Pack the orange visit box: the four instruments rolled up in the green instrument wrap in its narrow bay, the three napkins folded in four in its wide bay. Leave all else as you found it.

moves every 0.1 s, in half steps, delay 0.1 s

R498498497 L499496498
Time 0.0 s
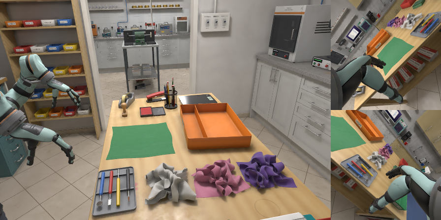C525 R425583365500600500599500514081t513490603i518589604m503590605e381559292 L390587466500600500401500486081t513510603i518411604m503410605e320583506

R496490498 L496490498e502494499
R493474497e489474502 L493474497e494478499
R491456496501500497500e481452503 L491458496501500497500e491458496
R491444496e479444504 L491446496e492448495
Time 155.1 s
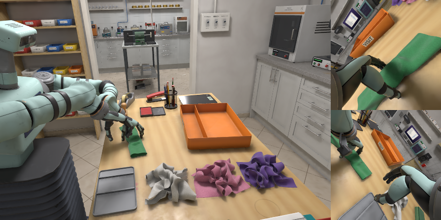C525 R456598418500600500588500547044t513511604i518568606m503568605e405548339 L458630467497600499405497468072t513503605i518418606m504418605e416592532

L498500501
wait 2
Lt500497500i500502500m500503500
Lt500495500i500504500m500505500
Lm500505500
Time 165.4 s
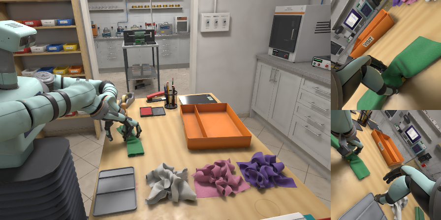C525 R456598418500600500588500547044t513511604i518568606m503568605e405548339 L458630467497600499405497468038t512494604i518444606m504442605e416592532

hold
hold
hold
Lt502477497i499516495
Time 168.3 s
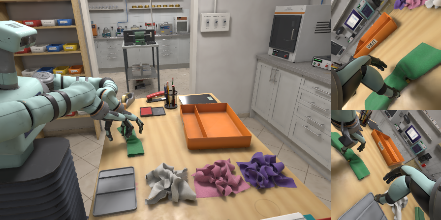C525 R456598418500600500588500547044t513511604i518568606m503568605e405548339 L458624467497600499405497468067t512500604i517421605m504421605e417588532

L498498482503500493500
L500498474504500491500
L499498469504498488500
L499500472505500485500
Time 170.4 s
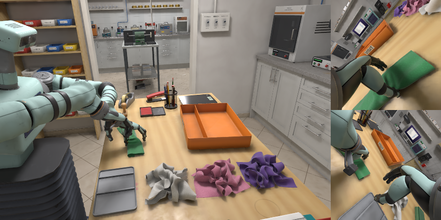C525 R456598418500600500588500547044t513511604i518568606m503568605e405548339 L463629458510599503406510467067t512501604i517421605m504421605e419591522

L497496507
L495498508
L495498508
L495496508
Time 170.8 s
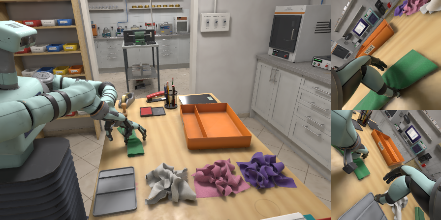C525 R456598418500600500588500547044t513511604i518568606m503568605e405548339 L462630459510599503406510467067t512501604i517421605m504421605e419591524

L495496508
L495498508502500499500
L495498508
L496496509
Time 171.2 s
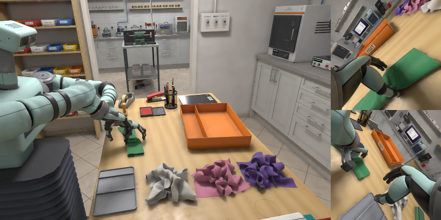C525 R456598418500600500588500547044t513511604i518568606m503568605e405548339 L462630461510599503406510468067t512501604i517421605m504421605e418591525

L496496509
hold
L496498505
hold
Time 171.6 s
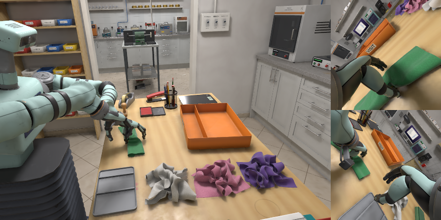C525 R456598418500600500588500547044t513511604i518568606m503568605e405548339 L462629462510599504406511468067t512501604i517421605m504421605e418591526

hold
hold
hold
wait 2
L494496499
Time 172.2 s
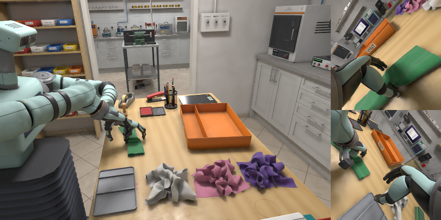C525 R456598418500600500588500547044t513511604i518568606m503568605e405548339 L462630462510599504406511468067t512501604i517421605m504421605e418591526

L491496496
L486496497
L485494498
L487492499
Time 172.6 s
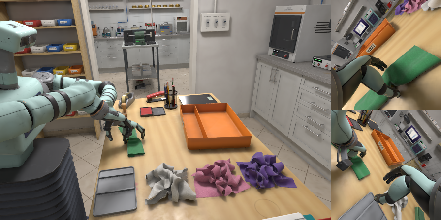C525 R456599418500600500588500547044t513511604i518568606m503568605e405548339 L461630462510599504406511468067t512501604i517421605m504421605e418591526

L488492500
L488490508
L488486515
L489482524
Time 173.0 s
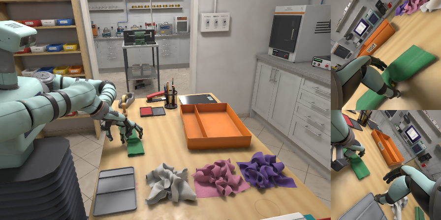C525 R456599418500600500588500547044t513511604i518568606m503568605e405548339 L458628462510599504406511468067t512501604i517421605m504421605e418590526

L491480527
L492482524
L493486519
L496490512
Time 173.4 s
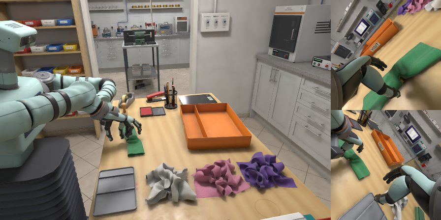C525 R456598418500600500588500547044t513511604i518568606m503568605e405548339 L457625466510599504406511468067t512501604i517421605m504421605e417587531

hold
hold
hold
L501498494e500514493
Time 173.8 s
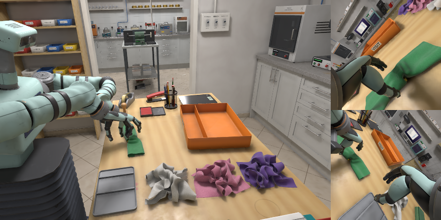C525 R456599418500600500588500547044t513511604i518568606m503568605e405548339 L456624468510599504406511468067t512501604i517421605m504421605e417587533

L505500485e502516485
L508502479e505510478
L510504475499500498500
L511506476
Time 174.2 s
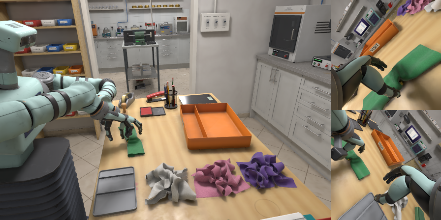C525 R456598418500600500588500547044t513511604i518568606m503568605e405548339 L458625465510599504406510468067t512501604i517421605m504421605e418588529

L510506482
L507508488
L505510492
L504510495
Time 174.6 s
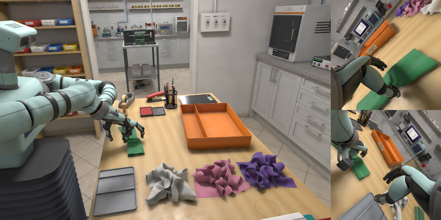C525 R456598418500600500588500547044t513511604i518568606m503568605e405548339 L461627460510599504406511468067t512501604i517421605m504421605e418590525

L503508498498500501500
L503504501
L504500502
L507498503
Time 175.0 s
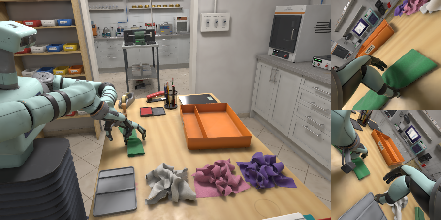C525 R456599418500600500588500547044t513511604i518568606m503568605e405548339 L462629459510599503406510468067t512501604i517421605m504421605e418592524

L508498505
L506498506
L503496505
hold
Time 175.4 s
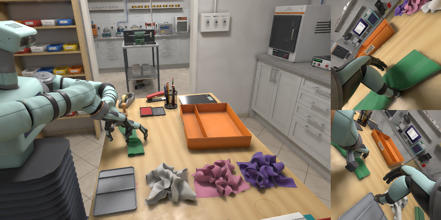C525 R456599418500600500588500547044t513511604i518568606m503568605e405548339 L464630460510600503406510468067t512501604i517421605m504421605e418592524

hold
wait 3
L496498505
L497496507
L495496508
